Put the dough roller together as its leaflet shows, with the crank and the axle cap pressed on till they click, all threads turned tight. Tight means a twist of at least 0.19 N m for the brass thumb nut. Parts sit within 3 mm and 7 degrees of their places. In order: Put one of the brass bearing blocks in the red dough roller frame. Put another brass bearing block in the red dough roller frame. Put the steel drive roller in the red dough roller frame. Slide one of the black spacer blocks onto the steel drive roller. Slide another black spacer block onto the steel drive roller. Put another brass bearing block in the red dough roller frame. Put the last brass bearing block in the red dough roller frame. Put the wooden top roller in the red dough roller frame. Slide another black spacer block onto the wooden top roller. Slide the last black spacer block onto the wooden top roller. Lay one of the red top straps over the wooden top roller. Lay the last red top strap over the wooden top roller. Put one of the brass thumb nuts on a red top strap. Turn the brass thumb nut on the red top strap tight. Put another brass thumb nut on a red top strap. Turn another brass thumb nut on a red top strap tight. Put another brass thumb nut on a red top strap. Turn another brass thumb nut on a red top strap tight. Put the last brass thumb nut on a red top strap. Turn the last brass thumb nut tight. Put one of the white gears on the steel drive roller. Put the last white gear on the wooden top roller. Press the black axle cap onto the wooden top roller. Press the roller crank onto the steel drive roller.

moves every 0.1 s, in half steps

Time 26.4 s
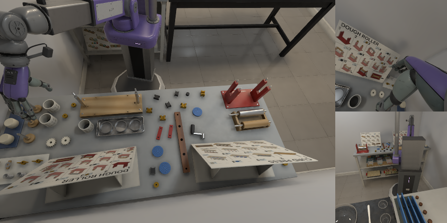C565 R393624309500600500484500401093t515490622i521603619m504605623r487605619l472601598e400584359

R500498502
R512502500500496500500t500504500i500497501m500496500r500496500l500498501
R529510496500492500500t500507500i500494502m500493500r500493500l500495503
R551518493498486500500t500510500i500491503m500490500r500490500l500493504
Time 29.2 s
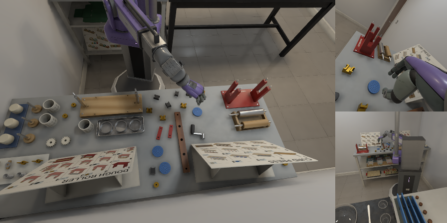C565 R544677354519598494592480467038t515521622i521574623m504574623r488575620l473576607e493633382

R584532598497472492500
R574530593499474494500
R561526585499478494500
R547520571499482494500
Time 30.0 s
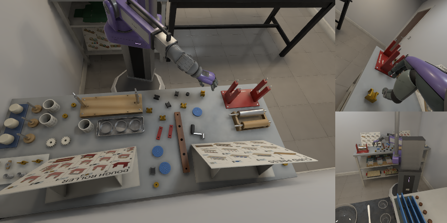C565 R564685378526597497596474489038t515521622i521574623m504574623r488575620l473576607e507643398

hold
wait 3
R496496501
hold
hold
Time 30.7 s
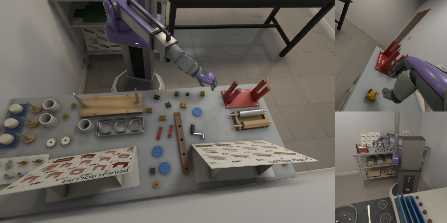C565 R563684378526597497596474489038t515521622i521574623m504574623r488575620l473576607e507643398

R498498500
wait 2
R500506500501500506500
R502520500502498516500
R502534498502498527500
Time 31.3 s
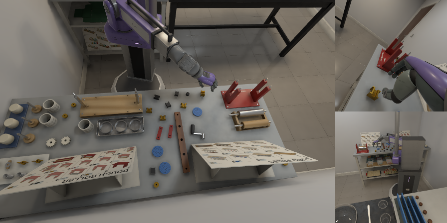C565 R563688378518598498598482489038t515521622i521574623m504574623r488575620l473576607e509643397

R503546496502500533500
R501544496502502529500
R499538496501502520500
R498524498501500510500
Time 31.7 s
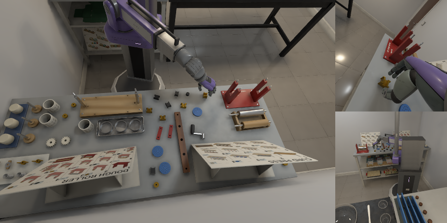C565 R563696377502600500599498488038t515521622i521574623m504574623r488575620l473576607e517646395

hold
hold
R500498500
R512494489500502500500
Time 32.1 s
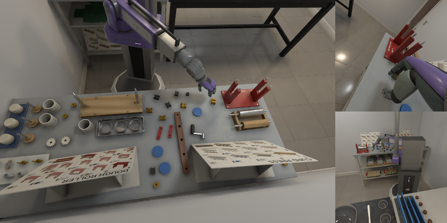C565 R563697377500600500599500488038t515521622i521574623m504574623r488575620l473576607e518646395

R526492475500506500500
R537490465500508500500
R540492461498510500500
R533500466498508500500
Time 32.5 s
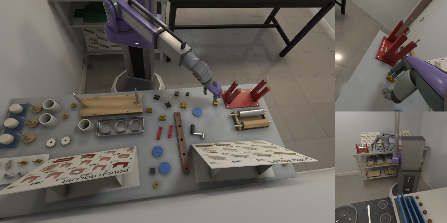C565 R571696369500600500598500482038t515521622i521574623m504574623r488575620l473576607e525645390

R521508477
R512506489500502500500
hold
hold
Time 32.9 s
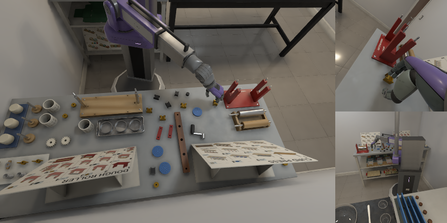C565 R574697367499600500598501481038t515521622i521574623m504574623r488575620l473576607e528646387

hold
R507496493498498498500
R519492482500496498500
R526492475500494500500
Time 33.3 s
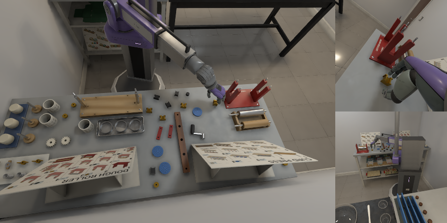C565 R576697365500600500599500483038t515521622i521574623m504574623r488575620l473576607e530646385

R528494474500492500500
R523500479
R514504486500496498500
R507504495
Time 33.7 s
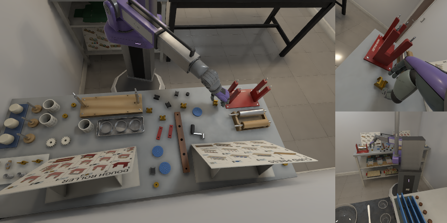C565 R581697361500600500599500487038t515521622i521574623m504574623r488575620l473576607e535646379

hold
R498498502
hold
hold
R499512506t500503499i500497500m500499500r500497500l500498500
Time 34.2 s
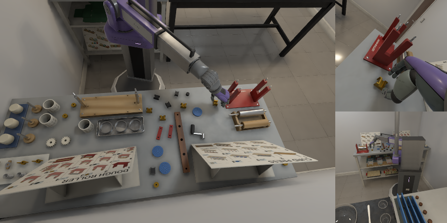C565 R581697361501600500599500487038t515521622i521574623m504574623r488575620l473576607e535646379

R500528512498500502500t500508498i500495499m500498499
R500540512t500502500i500498500m500498500l500499500
R501542508l500499500
R499534504
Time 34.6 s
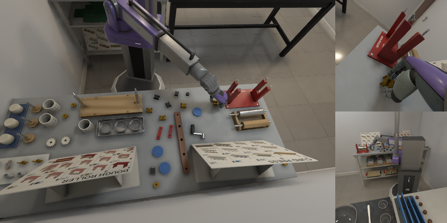C565 R581706363500600499599500487032t515524622i521571623m504572623r488572620l473574607e535653381

R498524502
R498512500
hold
hold
Rt500502500i500496500m500498500r500497500l500496500
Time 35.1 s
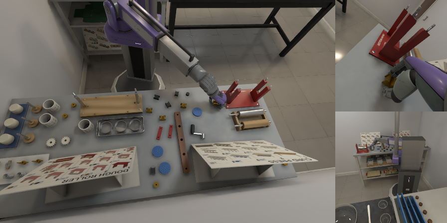C565 R581708362500600499599500487033t515524622i521571623m504572623r488572620l473573607e535656381

Rt500505500i500493500m500495500r500494500l500493500
Rm500495500r500494500
Rt500505500m500495500l500497500
Rt500503499i500496500m500499500r500497500l500498500
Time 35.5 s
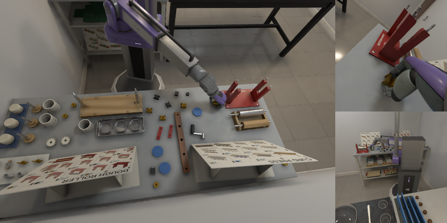C565 R581708362499600499599500487024t515527622i521565623m504566623r488566620l473567608e535656381

Rt501514496i500492498m500497499r500497500l500497500
Rt502522492i499486497m500494498r500494500l500495500
Rt502517494i499489497m500495498l500495500
Rt502515495i499488497
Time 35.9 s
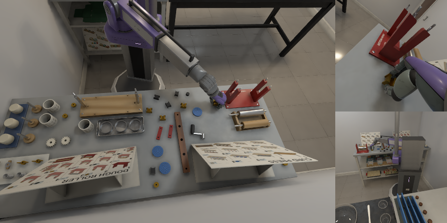C565 R581709362500600499599500487018t515531621i521563623m504565622r488560620l472562608e535656381

Rt502513496i500490498
Rt502511497i500491498m500497499
Rt501509497i500493498m500498499
Rr500508499l500514500
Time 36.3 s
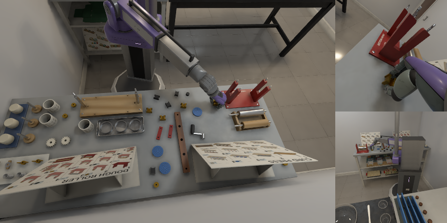C565 R581708362500600499599500487019t515530621i521563623m504565622r488559620l472560608e535656381

Rr501508500l500516500
Rr501510500l501516499
Rr500512500l500513498
Rr499512500
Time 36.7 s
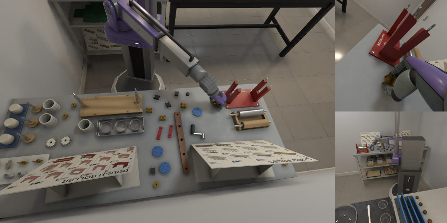C565 R581709362500600499599500487019t515530621i521563623m504565622r488571620l473580607e535656381

Rr499512500
hold
hold
hold
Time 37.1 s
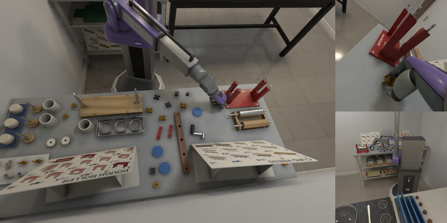C565 R581709362500600499599500487019t515530621i521563623m504565622r487583620l472584606e535656381

hold
R498478500
R500454500
R502428498
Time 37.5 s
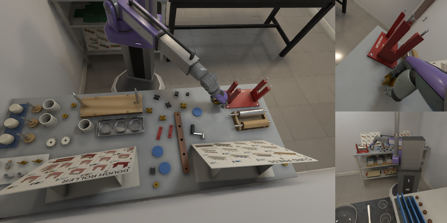C565 R581703362500600499599500487019t515529621i521563623m504565622r487583620l472584606e535652381

R506410499
R508390499500500498500
R512372502501498496500
R527370510497494494500
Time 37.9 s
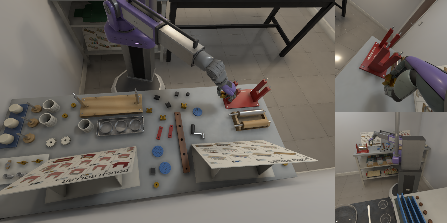C565 R584679362501600499599498488019t514529621i521562623m504565622r487583620l472585606e537634380

R548374519493490489500
R575396530488486482500
R592422539487484478500
R595448541485484476500
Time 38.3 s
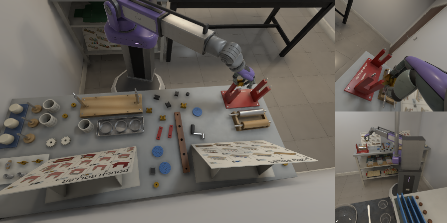C565 R598661367512599492599488497019t514529621i521562623m504565622r487583620l472585606e545618385

R586468538487486476500
R568482532489490480500
R553490525492492485500
R530496514
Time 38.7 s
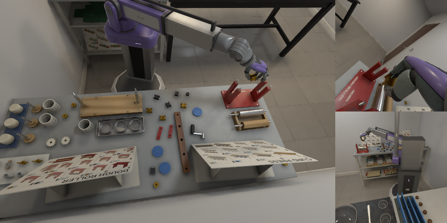C565 R615656374526595486596475507019t514529621i522562623m504565622r487583620l472585606e554618390

hold
R498500502500500498500
hold
hold
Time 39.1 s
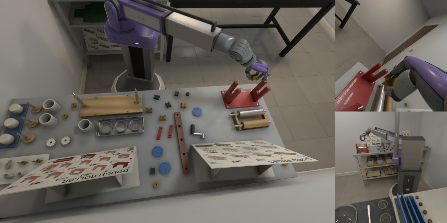C565 R616657374527595486596474507019t514529621i522562623m504565622r487583620l472585606e555619391

R498492502
R498480502e502482498
R498462502e504466501
R498448500e504452499
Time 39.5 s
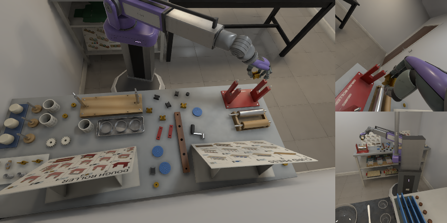C565 R616652374527595486596474507019t514529621i522562623m504565622r487583620l472585606e555615391

R498446500e504450499
R498446500e504450499
R498458502e502460500
R498474502e502476500
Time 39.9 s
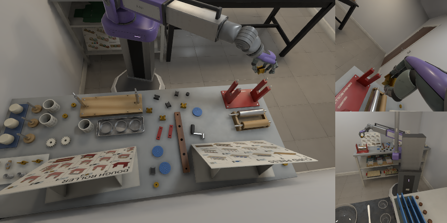C565 R616643374527595486596474507019t514529621i522562623m504565622r487583620l472585606e555605391

R498490502
hold
hold
hold
hold
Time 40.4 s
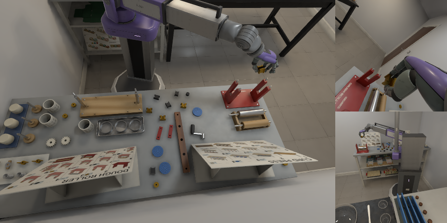C565 R616642374527595486596474507019t514529621i522562623m504565622r487583620l472585606e555604391

B500501500
B498507500
B495518500
B492530500
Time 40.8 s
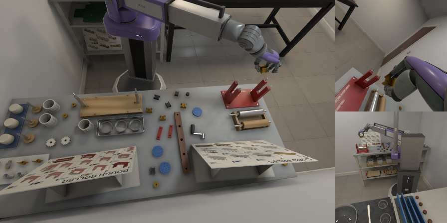C565 R621642374527595486596473507019t514529621i521562623m504565622r487583620l472585606e559605391

B490539500
B489544500
B489543500
B490537500
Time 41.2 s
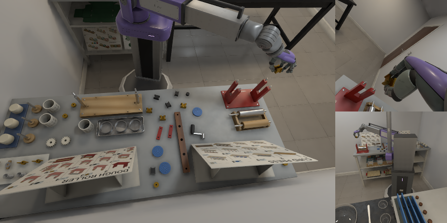C565 R638642376527595486596474507019t514529621i521562623m504565622r487583620l472585606e577604393

B492528500
B496515500
hold
hold
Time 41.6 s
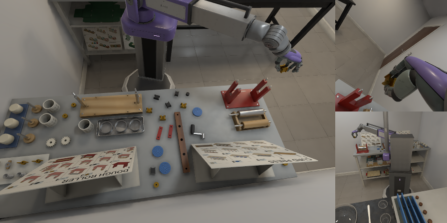C565 R645642377527595486596474507019t514529621i521562623m504565622r487583620l472585606e584604394

hold
hold
R500514500
R498532500
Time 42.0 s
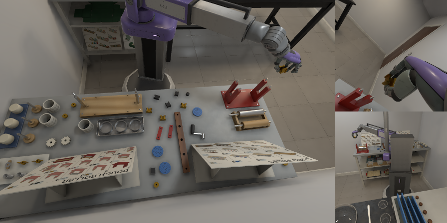C565 R645643377527595486596474507019t514529621i521562623m504565622r487583620l472585606e584605394

R498550500
R500562500
R498566500
R498560500
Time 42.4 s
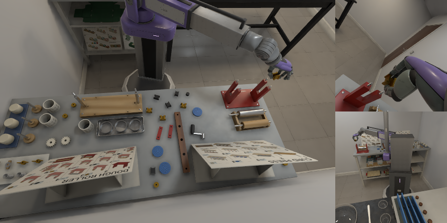C565 R645657376527595486596474507019t514529621i521562623m504565622r487583620l472585606e585616393

R496546501500502500500
R498532502
R498514502
hold
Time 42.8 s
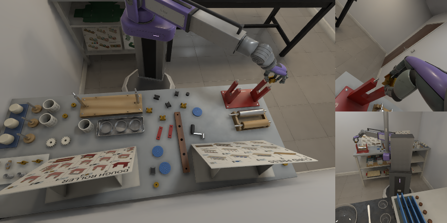C565 R645663376527595486596474506019t514529621i521562623m504565622r487583620l472585606e584623394

hold
hold
R496518501502500500500
R494536501
R496534499
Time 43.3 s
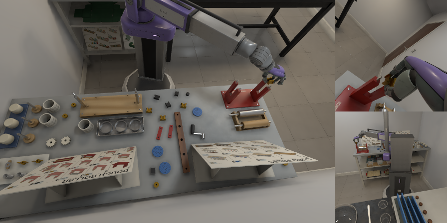C565 R645667377527595486596474506019t514529621i521562623m504565622r487583620l472585606e584626394

R498520500500500498500
R497508504
R495502505502500500500
R497496504510498501500
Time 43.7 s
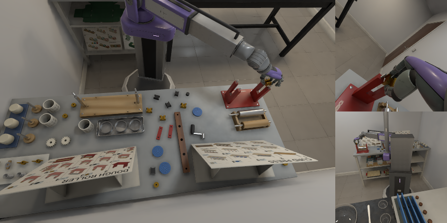C565 R644671377527595487596473506019t514529621i521562623m504565622r487583620l472585606e584629394

R498498498518496502500
R499498494522494503500
R499500494522494503500
R503498494514496502500
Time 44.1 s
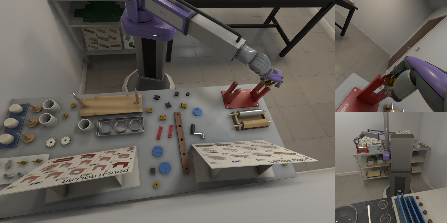C565 R644671377526597501596474506019t514529621i522562623m504565622r487583620l472585606e585629387

R505498497506498503500
R504498501499500510500
R504498503498500518500
R506498503497500522500
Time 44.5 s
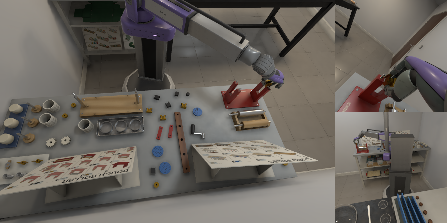C565 R645671376519598503598481506019t514529621i521562623m504565622r487583620l472585606e589627385

R506500501497500524500
R504504501497500524500
R502506502497500522500
R500514502496500514500
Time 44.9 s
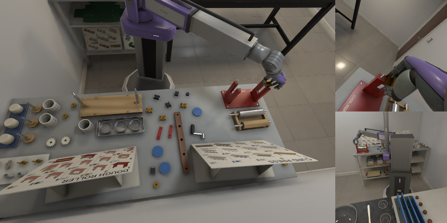C565 R646673376504600502600496506019t514529621i521562623m504565622r487583620l472585606e597624386

R498522502497500506500
R498534502499500506500
R500542500499500508500
R500548500499500510500
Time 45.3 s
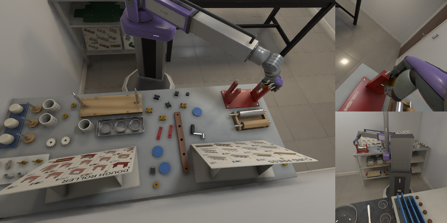C565 R646680376497600500600503506019t514529621i521562623m504565622r487583620l472585606e599628386

R500546502499500510500
R500536502498500512500
R500526502499500510500
R500518500499500508500
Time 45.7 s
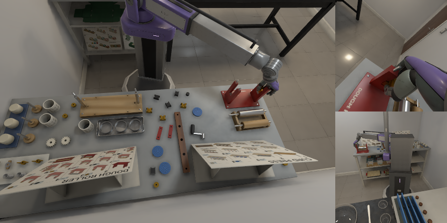C565 R646688376489599500599511506019t515529621i521562623m504564622r487583620l472585606e603634386

R498510500
hold
R498500502
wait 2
R498498500
Rt501505499i500497500m500499500
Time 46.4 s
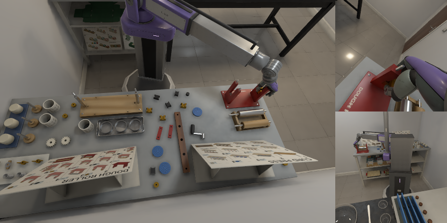C565 R646690376488599500599512506019t515529621i521562623m504564622r487583620l472585606e604635386

Rt499500500i500501500m500501500
Rt500499500r500501500
Rm500501500l500501500
Rt500499500i500501500m500501500r500502500l500502499
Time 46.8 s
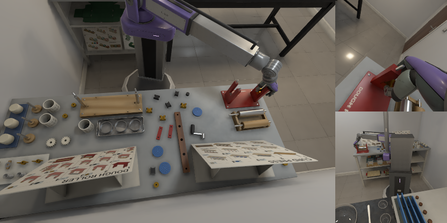C565 R646690376487599500599513506022t514528622i522564623m504566622r487584620l472585605e604635386

R498496502m500502500r500502500
Rt500496500i500504500m500504500r500505500l500504499
R498494500i500505500r500503500l500503499
R498488500i500507500m500503501r500501500l500501500
R498478500t501499500m500502500r500499500l500499500
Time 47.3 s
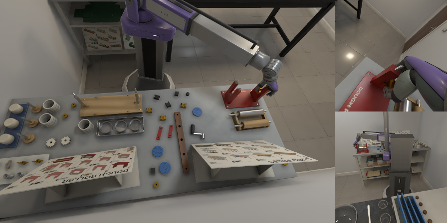C565 R646689376487599500599513506031t514524622i522569623m504570622r487588620l472589604e604634386

R498462502m500502500r500498500l500498501
R498444502r500497500l500498501
R498428502i499500500r500497500l500498501
R498418500r500497500l500498501
